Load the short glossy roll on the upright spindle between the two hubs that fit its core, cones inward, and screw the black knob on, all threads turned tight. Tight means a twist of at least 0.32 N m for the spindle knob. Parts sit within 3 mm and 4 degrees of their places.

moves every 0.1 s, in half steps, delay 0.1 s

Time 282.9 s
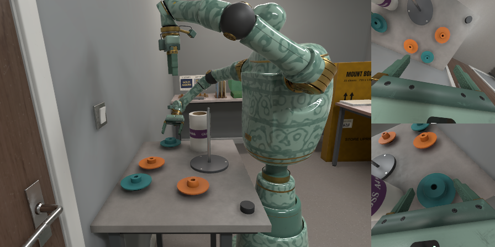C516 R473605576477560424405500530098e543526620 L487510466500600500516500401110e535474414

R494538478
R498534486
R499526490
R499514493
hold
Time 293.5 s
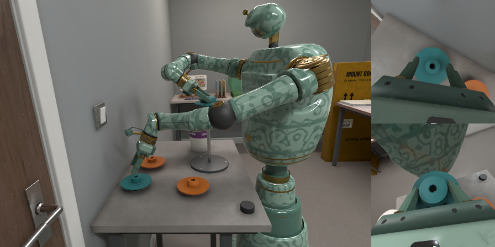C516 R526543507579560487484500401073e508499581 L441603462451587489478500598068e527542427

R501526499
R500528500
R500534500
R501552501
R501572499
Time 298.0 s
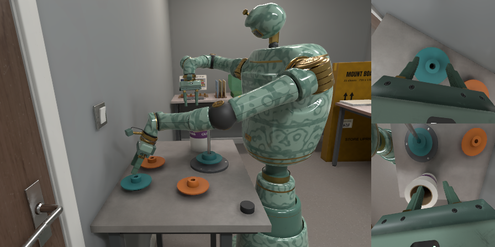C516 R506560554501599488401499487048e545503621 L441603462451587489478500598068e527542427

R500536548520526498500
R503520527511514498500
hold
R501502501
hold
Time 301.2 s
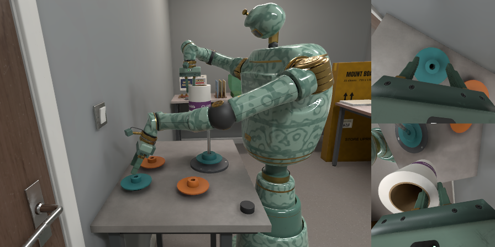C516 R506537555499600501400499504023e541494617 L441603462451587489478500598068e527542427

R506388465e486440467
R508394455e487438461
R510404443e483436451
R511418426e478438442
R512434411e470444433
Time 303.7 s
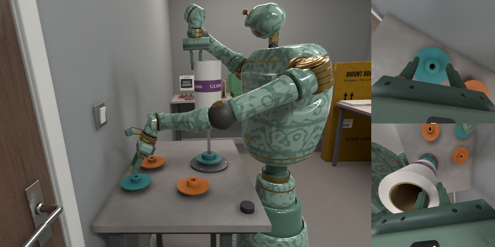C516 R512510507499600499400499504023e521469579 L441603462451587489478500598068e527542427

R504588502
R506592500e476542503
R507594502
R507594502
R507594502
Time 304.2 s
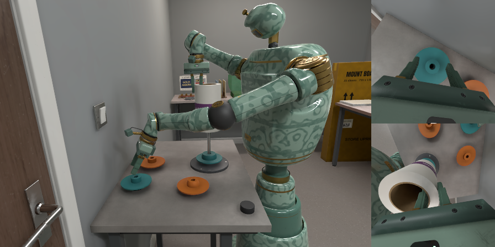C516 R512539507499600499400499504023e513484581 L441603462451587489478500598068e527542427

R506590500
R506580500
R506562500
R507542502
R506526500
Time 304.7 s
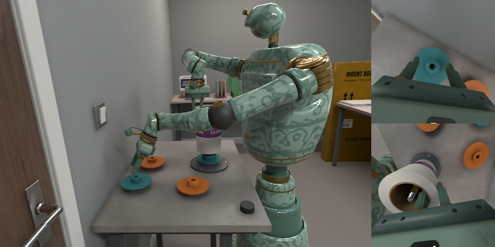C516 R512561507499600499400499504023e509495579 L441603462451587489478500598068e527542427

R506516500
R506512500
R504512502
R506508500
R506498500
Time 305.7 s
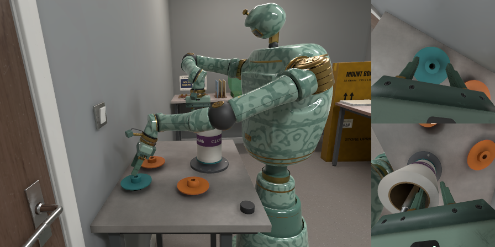C516 R512571507498600500400498504036e507500578 L441607463451587489478500598068e527543429

R501500501 L500542503
L500534500
L501524501
L501512499
hold
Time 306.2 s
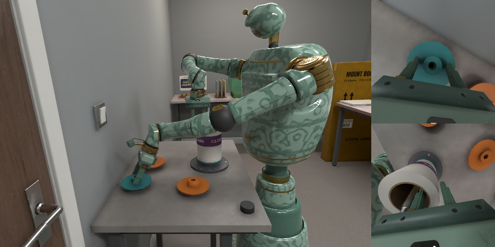C516 R512571508500600500400500504036e507500578 L442615463451587489478500598068e529546434

L500500500
L501498501500500500471
L501498501
hold
L500498500500500500495
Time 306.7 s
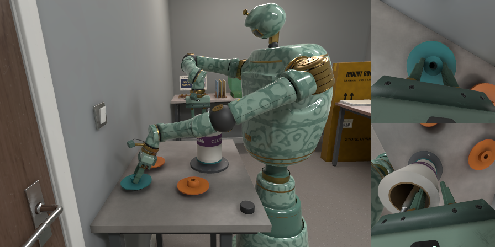C516 R512571508500600500400500504036e507500578 L442615463451587489478500598042e529546434

hold
hold
R500468500 L503472500
R500436500 L507442505500502500500
R499410501 L522418513500510500500
R492402509500500500530 L540408521500522500500
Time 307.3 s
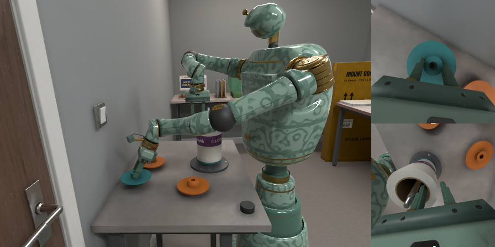C516 R512562508500600500400500504036e508497579 L442608464451587490479500598042e528545431

R470416532 L552404529500530500500e499468423
R444442555 L560406535500534500500
R428468572 L563410538499534499500
R422486578 L566412538500536497500
R420494579 L564410536501536499500
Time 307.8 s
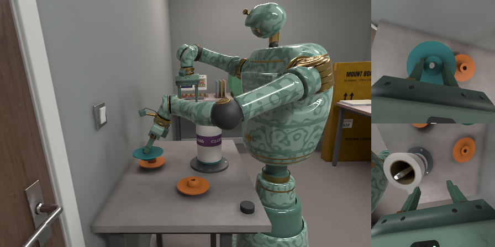C516 R500546520500600499400500504066e516488589 L457584472450586503507500600042e528538413

R419496580 L564410536501536499500
R419500580 L566410538500536500500
R419506580 L566410538499536499500
R423520576 L567410537499536499500
R429534568 L567410537500536500500
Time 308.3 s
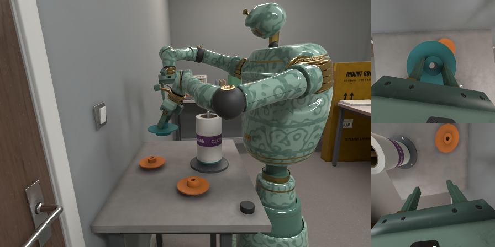C516 R478546540501600499400501504066e521490598 L473561482454587519538500592042e528527406

R447540552503500503500 L573416540500536500500
R465534536 L578422543501536499500
R482522519 L587434546501536499500
L595448549500538500500
L600466553499538499500
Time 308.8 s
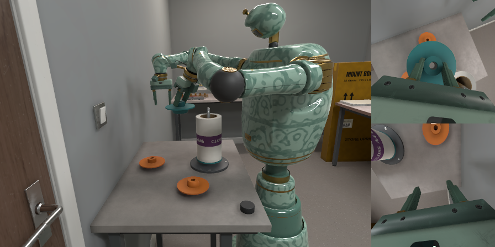C516 R468554550500600500400500504066e520495599 L496541494463586534568500573042e526514406

L603478553499536499500
L603492553500534500500
L596500551500534500500
L578504540501528499500
L556504527501520499500e494508527
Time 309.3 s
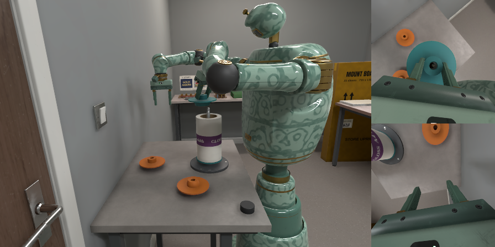C516 R468554550500600500400500504066e520495599 L519539506474587542585501552042e524510412

L530502513e496508514
Le498504504
L503498500
hold
L501500501
L500510500
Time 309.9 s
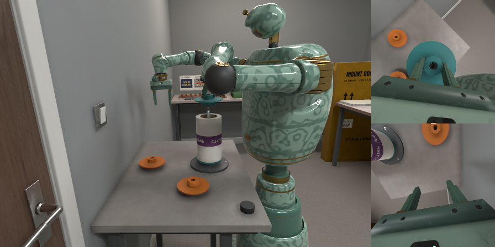C516 R468554550500600500400500504066e520495599 L524540509477587544588500547042e524512416

L499522501
L500528500
L500526500
L501526499
L501526499
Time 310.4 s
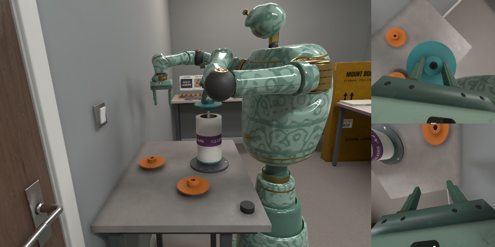C516 R468554550500600500400500504066e520495599 L524547509477587544588500547042e524517415

L501528499
L501530499
L501532499
L501534501
L503532500
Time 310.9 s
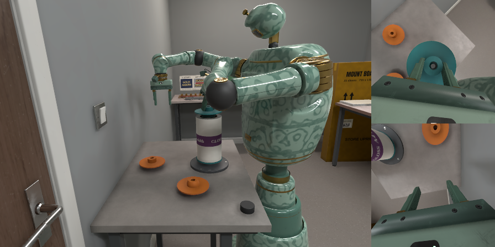C516 R468554550500600500400500504066e520495599 L523555509477587544588500547042e524524415

L503526500e506530500
L501514499
hold
hold
hold
L500502500499500499520
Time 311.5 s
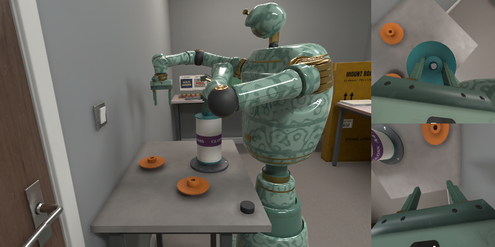C516 R468554550500600500400500504066e520495599 L524559509476586544588500547042e525528415

hold
hold
hold
L501484501
L501458501
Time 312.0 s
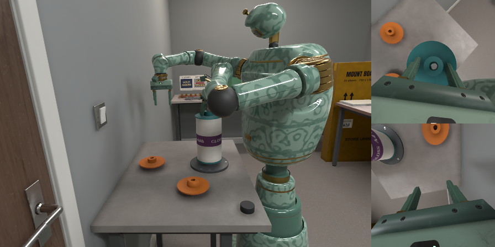C516 R468554549500600500400500504066e520495599 L523558509477587544588500547062e525527415

R501498501 L492436488500494500508
L476428467499482499500
L459442442496466496500
L444470422493448495500
L436492410492438494500
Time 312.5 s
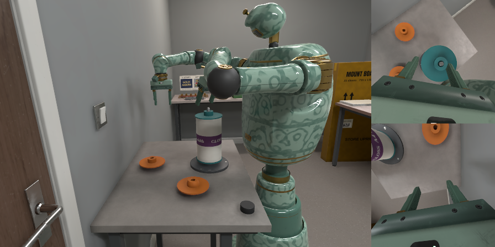C516 R468554550500600500400500504066e521495600 L517544500471588538579499562070e525514410

L435500405492432491500
L436502404492432491500
L438502403494432490500e521472463
L444506400496434490500
L453516400496434490500
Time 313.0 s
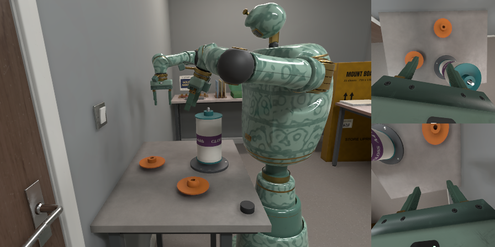C516 R468554550500600500400500504066e521495600 L500545475464593512529499596070e530503398

L469528399496434490500
L488540399498432489500
L510552406501432489500
L529562415502434490500
L548568428502434490500
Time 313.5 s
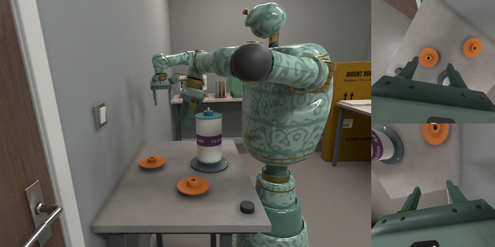C516 R468554550500600500400500504066e521495600 L497557447474596490463499593070e539501385

L562572440503434489500
L569572452505432490500
L572572457506432492500
L573572459509434492500
L573574459510434494500
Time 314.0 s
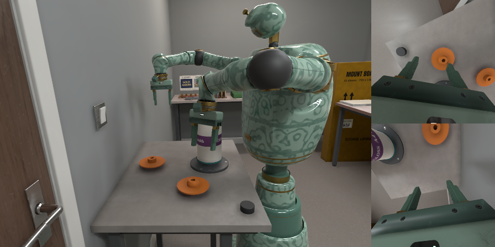C516 R468554550500600500400500504066e521495600 L515576434490598486416500555070e547507376

L573574462509432495500
L573572462509432495500
L572572463510434496500
L570572462510434499500
L569572463510434502500
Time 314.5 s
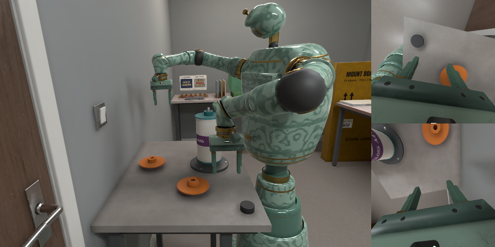C516 R468554550500600500400500504066e521495600 L533596424500600493400500496070e561518365

L567568464510436502500
L557558468510446502500
L543544476507460502500
L525528486504476502500
L512512495500490500500
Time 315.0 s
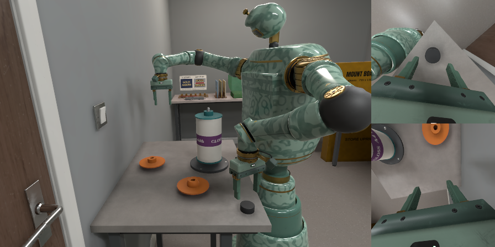C516 R468553550500600500400500504066e521495600 L546610416500600500411500455070e578525358

hold
L500498500500500500500
hold
hold
L497520503
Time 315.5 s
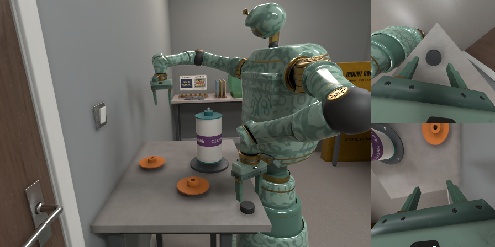C516 R468553550500600500400500504066e520495599 L547610416500600500411500453070e578525358

L494540502
L497546503
L499540501
L500534500
L501526499
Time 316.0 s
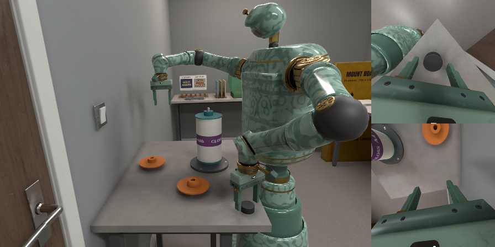C516 R468554550500600500400500504066e520495599 L546620417500600500411500454070e575529360

L501514501
hold
L500500500
L501500499500500500473
hold
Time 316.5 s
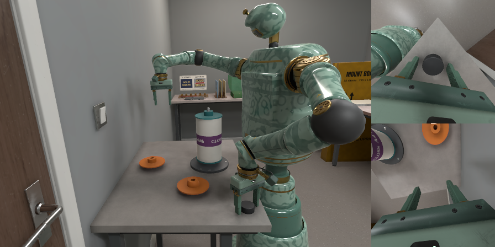C516 R468553550500600500400500504066e521495599 L546623417500600500411500454049e574531361

L500498500
hold
hold
L500500500499500501494
hold
L503498500500500500500
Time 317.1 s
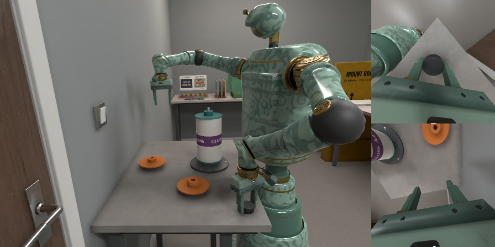C516 R468554550500600500400500504066e521495599 L546623417500600500411500454047e574531361

hold
L500494500
L499472501
L496446504500498500500
L486422515500488500500
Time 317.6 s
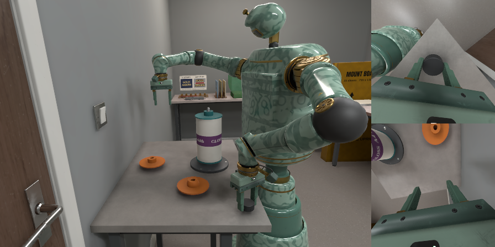C516 R468554550500600500400500504066e520495599 L545617417500600500412500453047e575529360

L476412527500478500500
L462414542500466500500
L450420552499456499500e428464527
L446422556499452499500e420456534
L446424556500452500500e425450540
